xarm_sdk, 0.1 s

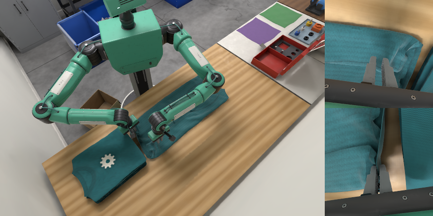R 482 -144 849, -6 13 -99, 38 -91 -14, 4. L 602 -15 879, 5 -6 -100, 38 -92 8, 12. Base. Camera 1010 -50 1900, -51 9 -86, 29 95 -7
right.set_servo_cartesian([482.3, -143.5, 849.4, -171.7, 0.2, 22.7])
right.set_gripper_position(34)
left.set_servo_cartesian([601.8, -15.4, 879.1, 175.7, -1.2, 22.2])
left.set_gripper_position(91)
base.move(0.0, 0.0, 0.0)

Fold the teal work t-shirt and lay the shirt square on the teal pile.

right.set_servo_cartesian([482.5, -143.6, 849.2, -171.7, 0.2, 22.7])
right.set_gripper_position(29)
left.set_servo_cartesian([599.7, -11.8, 859.1, 174.8, -0.1, 22.2])
base.move(0.0, -0.1, 0.0)
